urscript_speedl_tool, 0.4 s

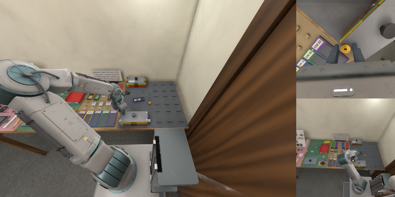R -200 620 432, 0 100 0, 78 0 -63, 33. Base. Head -91 47. Camera 704, 0 74 68, 100 0 0

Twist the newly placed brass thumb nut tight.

speedl(in_tool([-0.001, -0.001, -0.001, 0.01, 0.00, -2.09]), a=5)
rq_move(178)
set_base([0.000, 0.000, 0.000])
set_head([0.00, 0.00])
